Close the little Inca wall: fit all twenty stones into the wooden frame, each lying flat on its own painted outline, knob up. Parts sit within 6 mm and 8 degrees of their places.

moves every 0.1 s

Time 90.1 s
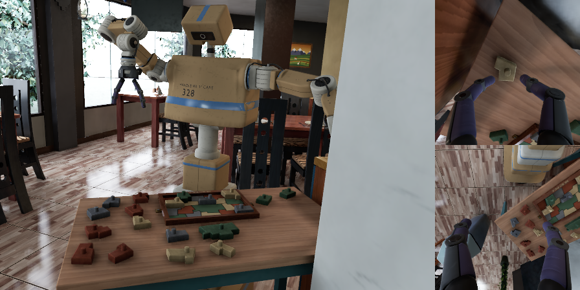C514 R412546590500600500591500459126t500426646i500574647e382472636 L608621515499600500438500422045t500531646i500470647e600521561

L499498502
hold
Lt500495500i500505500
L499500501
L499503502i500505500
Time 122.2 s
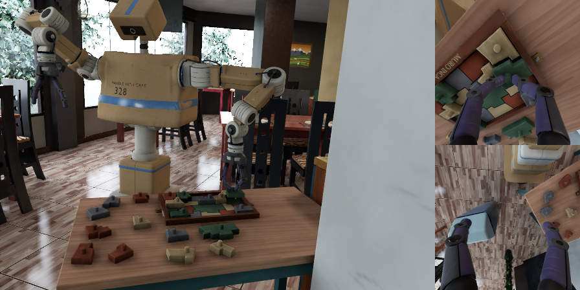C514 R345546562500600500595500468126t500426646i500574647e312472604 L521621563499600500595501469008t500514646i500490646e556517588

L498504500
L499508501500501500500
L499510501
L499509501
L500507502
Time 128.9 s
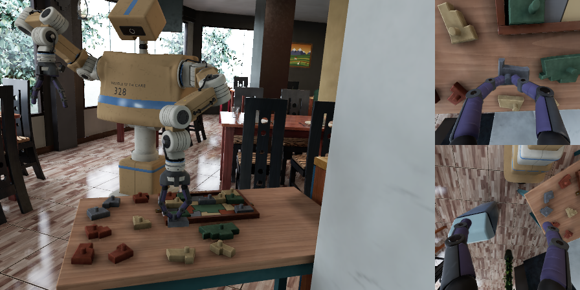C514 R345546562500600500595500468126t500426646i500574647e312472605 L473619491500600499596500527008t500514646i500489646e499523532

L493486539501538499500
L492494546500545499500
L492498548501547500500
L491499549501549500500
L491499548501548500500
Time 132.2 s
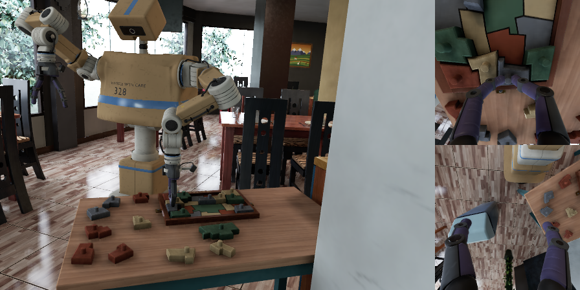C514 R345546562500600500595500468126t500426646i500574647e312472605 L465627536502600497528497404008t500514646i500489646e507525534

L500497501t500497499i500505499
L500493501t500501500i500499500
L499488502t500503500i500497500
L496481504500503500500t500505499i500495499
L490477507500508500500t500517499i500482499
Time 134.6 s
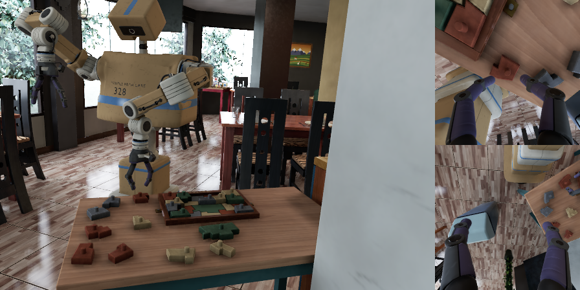C514 R345546562500600500595500468126t500426646i500574647e312472605 L431621558500600500437500422043t500530646i500470646e468524532

L501506502
L500509502t500496500i500505500
L500510501t500496500i500504500
L501510501t500496500i500504500
L501509501t500496500i500504500
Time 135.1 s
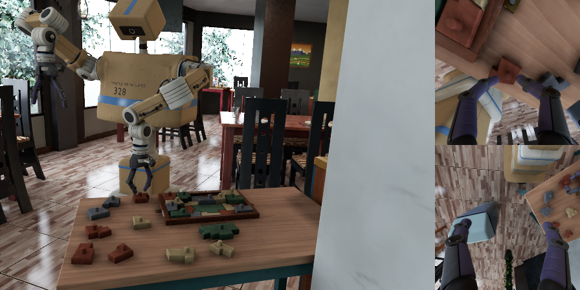C514 R345546562500600500595500468126t500426646i500574647e312472605 L431627559500600500437500422029t500523646i500477646e468528533

L500507501t500496500i500504500
L500504501t500496500i500504500
Lt500496500i500504500
L501500501t500496500i500504500
Lt500496500i500504500
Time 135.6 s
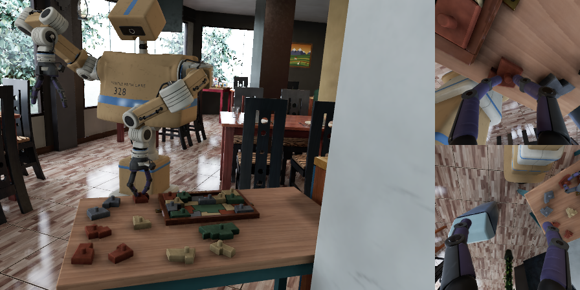C514 R345546562500600500595500468126t500426646i500574647e312472605 L431629559500600500437500422017t500517646i500483646e468530534

Lt500496500i500504500
Lt500501500i500504500
Li500504500
Lt500502500i500505500
L500498501i500505500
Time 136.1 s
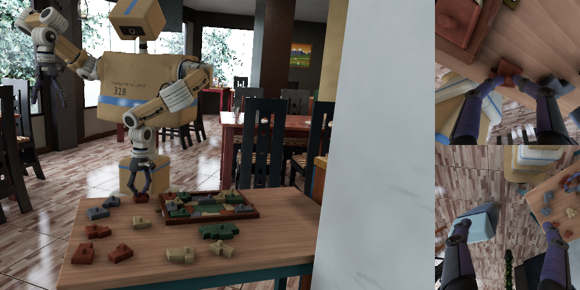C514 R345546562500600500595500468126t500426646i500574647e312472605 L431629559500600500437500422012t500517646i500488647e468530534

L500497501i500505500
L501494501t500497499i500504498
L501490501t500492497i500510495
L503480499500499500500t500487495i500516492
L509472497500496500500t500487495i500518491e509478495
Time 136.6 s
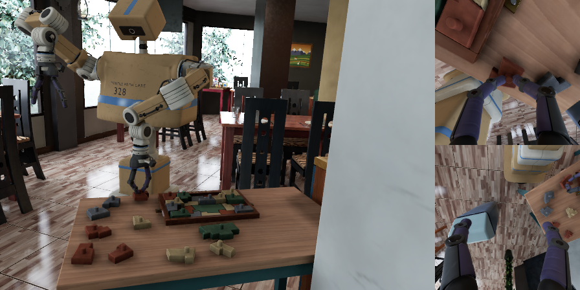C514 R345546562500600500595500468126t500426646i500574647e312472605 L431625559500600500438500422009t500516646i500490646e468527533

L522472492500489500500t500487495i500518491e524476493
L535479487500483500500
L547488483500478500500
L555495481500474500500
L560498481500472500500
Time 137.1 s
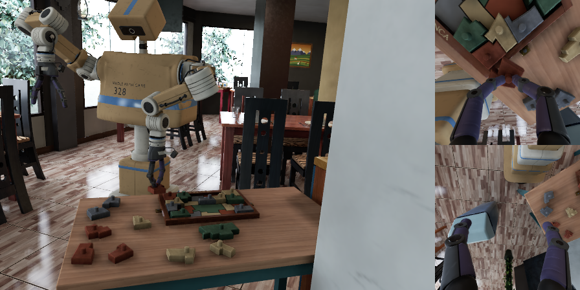C514 R345546562500600500595500468126t500426646i500574647e312472605 L451616550499600500468499405008t500515645i500490646e492519530

L560499483501471500500
L560499485500471500500e565495525
L559499486500472499500e560495530
L560498488500472499500e554497536
L560498489500472499500e549496539
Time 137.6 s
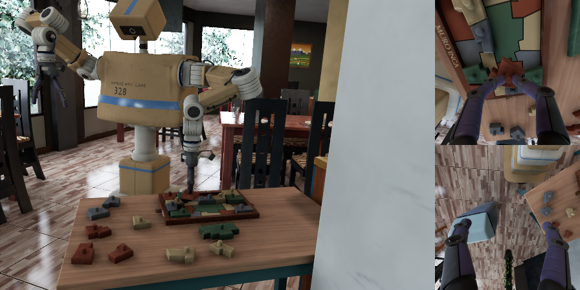C514 R345545562500600500595500468126t500426646i500574647e312472605 L484616541500600500522500402008t500515645i500490646e529517545

L561498490500472500500
L558499493500473500500
L554502495500475499500
L543504496499480499500
L527506498499487499500
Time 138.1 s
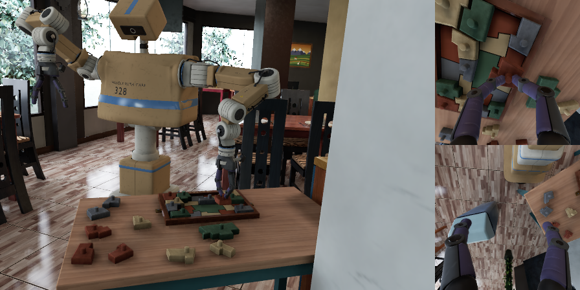C514 R345546562500600500595500468126t500426646i500574647e312472605 L514617536499600500564501423008t500515645i500490646e547517565

L514507499500493499500
L505504500500497499500
hold
hold
hold
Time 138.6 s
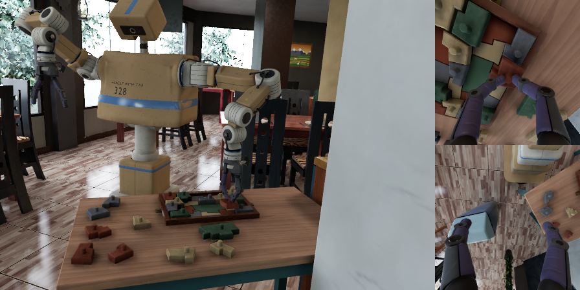C514 R345546562500600500595500468126t500426646i500574647e312472605 L518620535500600500569500428008t500515645i500490646e548518566

hold
L498498501
L498498502
hold
hold
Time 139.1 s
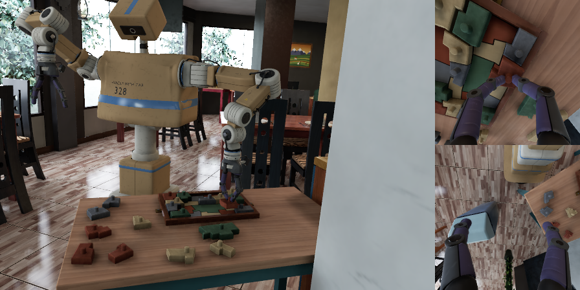C514 R345546562500600500595500468126t500426646i500574647e312472604 L517620535500600500569500428008t500515645i500490646e548518566

hold
L498498501500501501500
L498500501500501502500
L498502502500501502500
L498504502500501502500
L499507501
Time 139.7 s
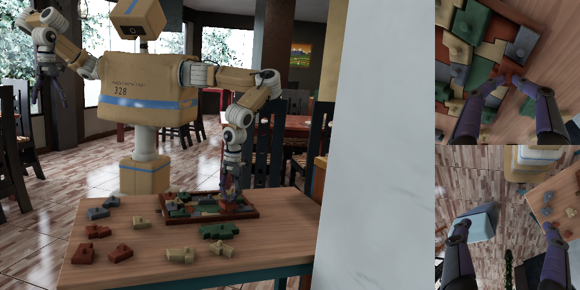C514 R345546562500600500595500468126t500426646i500574647e312472604 L517622535497600500568502427008t500515645i500490646e548518566

L500510501
L500509500
L500507500
L499504500
L499501500
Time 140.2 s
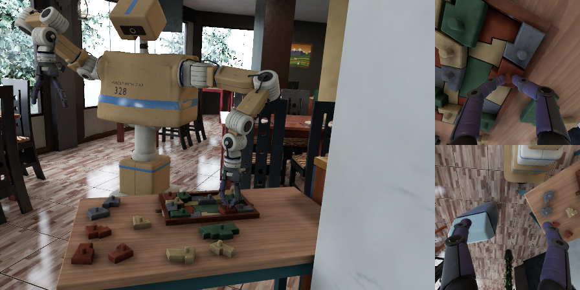C514 R345546562500600500595500468126t500426646i500574647e312472605 L517627535497600500568502427008t500515645i500490646e546520564

L500499501
hold
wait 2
Lt500494498i500510496
L499497501t500501500i500501500
L499493501t500502500i500498500
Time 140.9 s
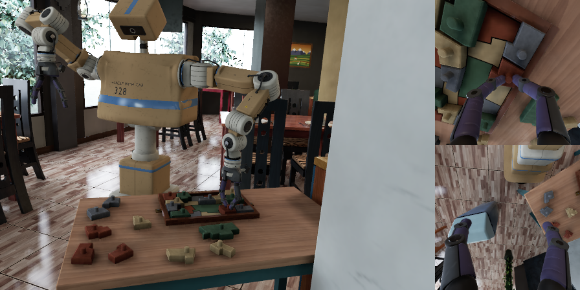C514 R345546562500600500595500468126t500426646i500574647e312472604 L517627535497600500568502427011t500517646i500490647e546520564

L499488501t500504500i500496500
L496482501500502500500t500510500i500487500
L489478502500504500500t500516500i500480500
L473483504500510500500t500511500i500484500
L458492504500516499500t500505500
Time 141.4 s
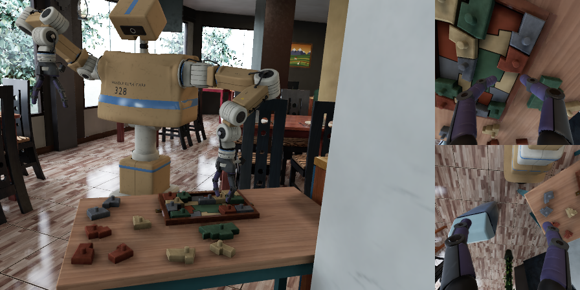C514 R345545562500600500595500468126t500426646i500574647e312472604 L509619536497600500559502419043t500531646i500472647e547518564

L445497505500521499500
L438498506500523499500
L435498506500525500500
L435498506500525500500
L436499507500525500500
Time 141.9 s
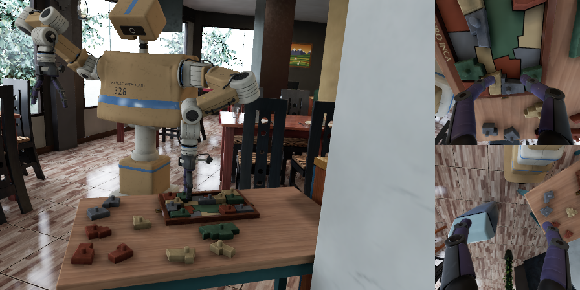C514 R345546562500600500595500468126t500426646i500574647e312472604 L475619539499600501518501402045t500531646i500470647e524520542

L435499506500525500500e436504467
L436498507500525500500e432501474
L435498507499525500500
L435498506499524500500
L436498507499524500500
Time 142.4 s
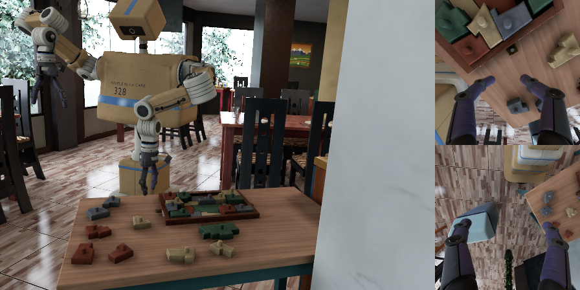C514 R345546562500600500595500468126t500426646i500574647e312472605 L439619543500600501471501404045t500531646i500470647e487522530

L437498507499524500500
L438498506499524500500
L445499506499522500500
L453500505499519501500
L469503504500513501500
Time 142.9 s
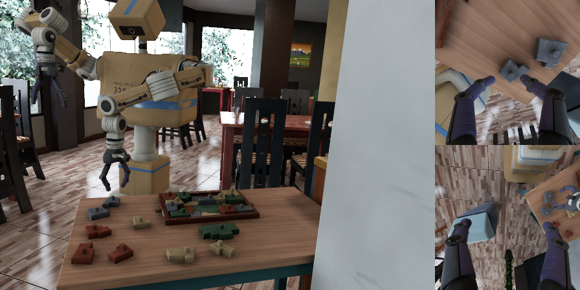C514 R344546562500600500595500468126t500426646i500574647e312472605 L409619546501600500435501424045t500531646i500470647e456523536

L486506502500506501500
L495504501
L500500500
hold
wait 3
L503499500
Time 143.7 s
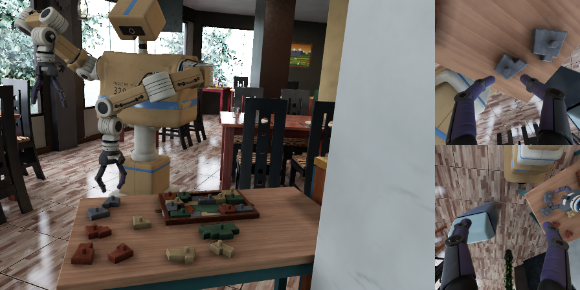C514 R345546562500600500595500468126t500426646i500574647e312472605 L407621547500600500433500426045t500531646i500470647e452524538

hold
hold
hold
L502501500t500495500i500505500
L502504500
L501506500t500495500i500505500
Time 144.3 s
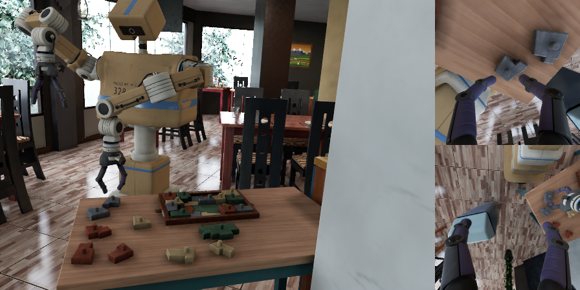C514 R345546562500600500595500468126t500426646i500574647e312472605 L408622546500600500433500426038t500528646i500473647e453525538

L501509501t500495500i500505500e497503502
L501511501t500495500i500505500
L501510501t500495500i500505500
L501508501t500495500i500505500
L501506500t500495500i500505500
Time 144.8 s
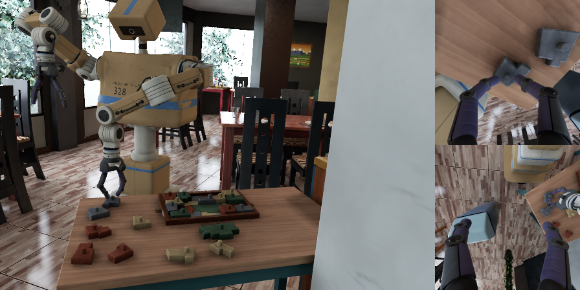C514 R345546562500600500595500468126t500426646i500574647e312472605 L408628546500600500433500426024t500520646i500480647e451527539

L501504501t500495500i500505500
L501502501t500495500i500505500
Lt500495500i500505500
L501499501t500495500i500505500
Lt500495500i500505500
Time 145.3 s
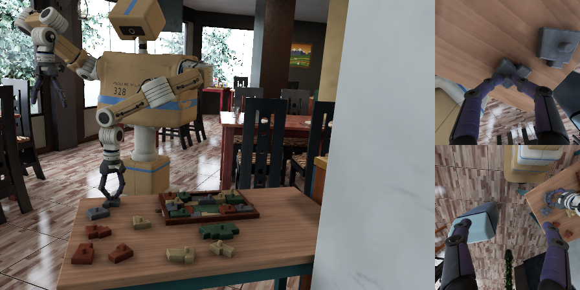C514 R345546562500600500595500468126t500426646i500574647e312472605 L407629546500600500433500426011t500513647i500486647e451529540

Lt500497499i500505498
Lt500492496i500512494
Lt500488494i500519491
Lt500487494i500519491
L501497501i500519491
L501493501
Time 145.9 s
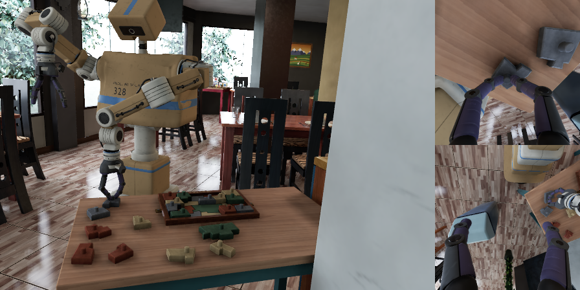C514 R345546562500600500595500468126t500426646i500574647e312472605 L408629546500600500433500426008t500512646i500487646e451529539

L502488500
L504479500500497500500i500519492
L508471500500492500500
L517472497500480500500
L527479495500468500500
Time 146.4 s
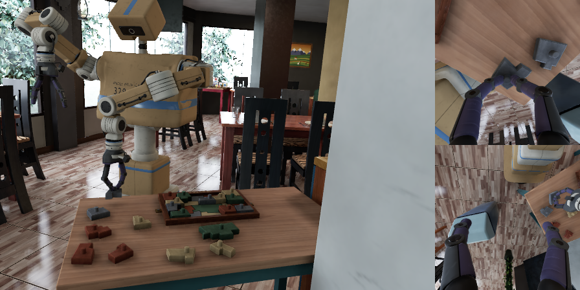C514 R344546562500600500595500468126t500426646i500574647e312472605 L411618545500600500445500416008t500512646i500487646e457522536

L536488493500458500500e534498489
L541495491500452500500e537495490
L542499492500451501500e540496492
L541499492500451500500
L541499492501450500500
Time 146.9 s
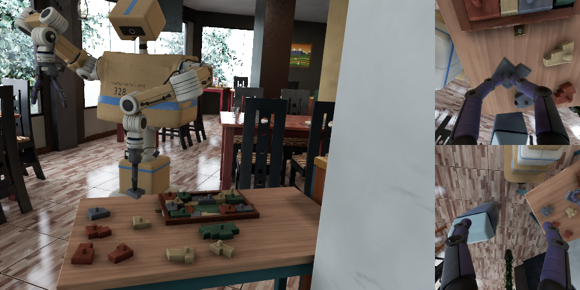C514 R345546562500600500595500468126t500426646i500574647e312472605 L432616540500600499529499404008t500512646i500487646e478521530

L542499491501449500500
L541498492500450500500e539495502
L541499492500450500500e539493505
L541498492500450500500e539498508
L542498491500449500500e541500511
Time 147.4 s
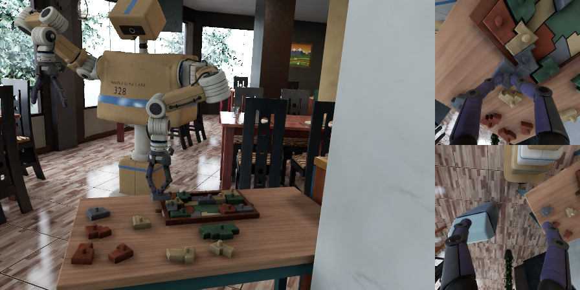C514 R345545562500600500595500468126t500426646i500574647e312471605 L455616534500600500595500470008t500512646i500487646e502521532

L541499492500450500500e539500513
L540498492500451500500e536500515
L541499492500450500500e535500517
L539499492500452500500e532500518
L536501493500455500500e527500517
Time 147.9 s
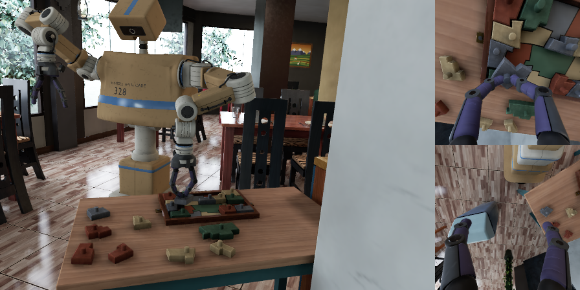C514 R345546562500600500595500468126t500426646i500574647e312472605 L478616529500600500580500560008t500512646i500487646e523521541

L530504495500462500500
L520507496500475499500
L509507498499489499500
L503504500499496500500
hold
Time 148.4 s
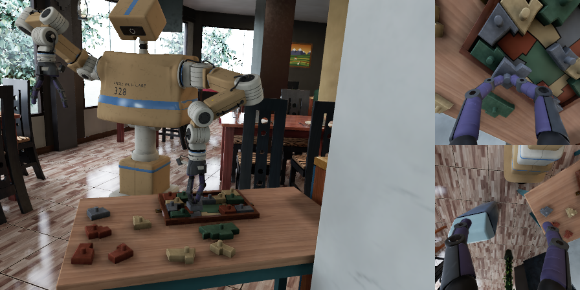C514 R345546562500600500595500468126t500426646i500574647e312472605 L487620526500600500549500587008t500512646i500487646e529522545

L499498502500500500500
L499498502
hold
L498499501
L497500502501500499500
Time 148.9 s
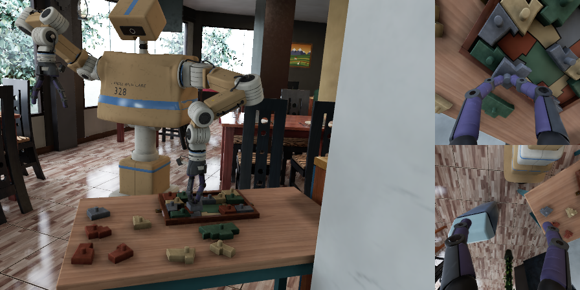C514 R345546562500600500595500468126t500426646i500574647e312472605 L487620526500600500549500587008t500512646i500487646e529523545

L498502502501499499500
L498505502501499499500
L499508501
L499509501
L499509500
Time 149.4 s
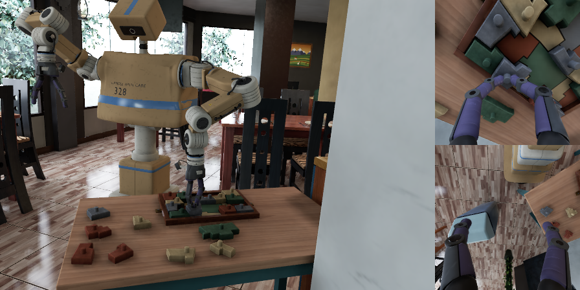C514 R345546562500600500595500468126t500426646i500574647e312472605 L486624527501600502548498588008t500512646i500487646e526525543

L499507500
L499504500
L499501500
hold
L500498501
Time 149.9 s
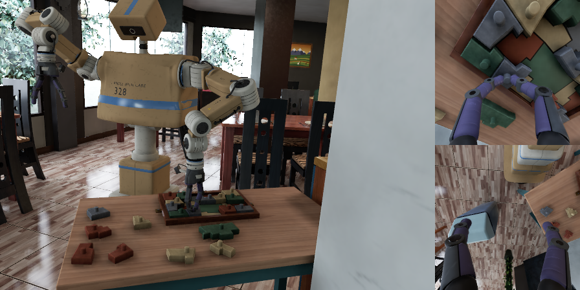C514 R345546562500600500595500468126t500426646i500574647e312472605 L486627526501600502548498588008t500512646i500487646e525526543

hold
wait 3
L499498501
L498498502
hold
hold
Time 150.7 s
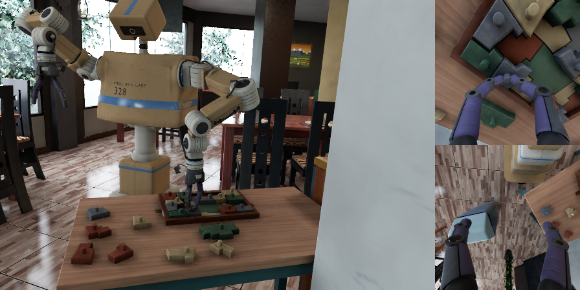C514 R345546562500600500595500468126t500426646i500574647e312472605 L486627526501600501548498588008t500512646i500487646e525527543

hold
Lt500493497i500510496
L499497501t500499500i500501500
L499493501t500502500i500498500
L500488500500501500500t500504500i500496500
L502482499500503500500t500511499i500490499
L506478496500507500500t500518500i500483500
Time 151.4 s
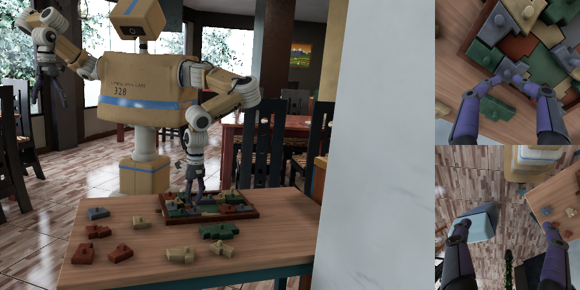C514 R345546562500600500595500468126t500426646i500574647e312472605 L486623526501600501550498587018t500517646i500483646e526524544

L515483486500517500500t500514500i500486500
L525491475500528500500i500492500e504490502
L534496465500538500500e501492500
L540498460499544500500e499493499
L536499464499541500500
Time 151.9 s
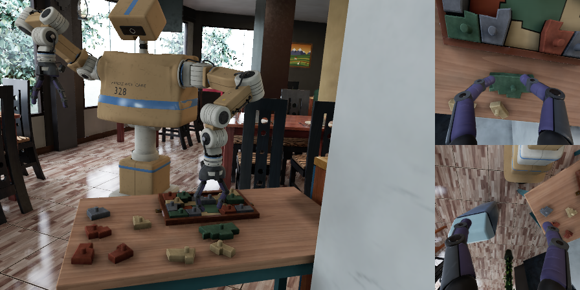C514 R345546562500600500595500468126t500426646i500574647e312472605 L503619508500600501592500539045t500531646i500470646e529519545

L530499470499535500500
L520502481499523500500
L510505490499512500500
L503503497499505499500
L500500501
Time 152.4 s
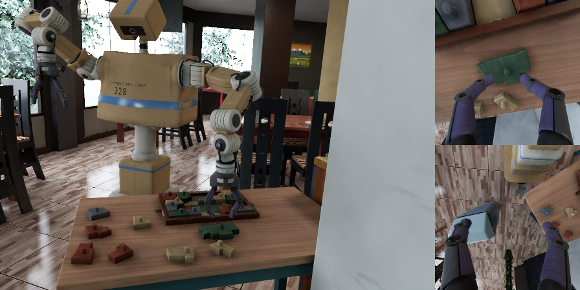C514 R345546562500600500595500468126t500426646i500574647e312472605 L510621500500600500600500510045t500531646i500470646e526520543

hold
L499498502500500500500
L499498501
hold
Lt500495500i500505500
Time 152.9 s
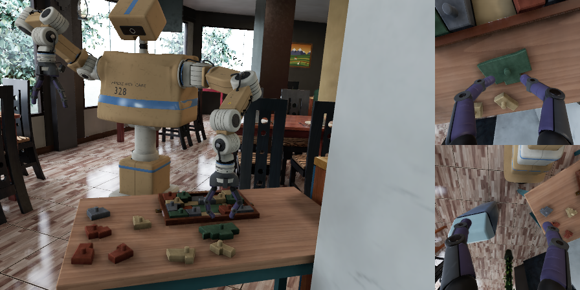C514 R345546562500600500595500468126t500426646i500574647e312472605 L510621500500600500600500510044t500531646i500470646e526520543

L499500502
L499503501t500495500
L499506500t500495500i500505500
L499508501t500495500i500505500
L500510501t500495500
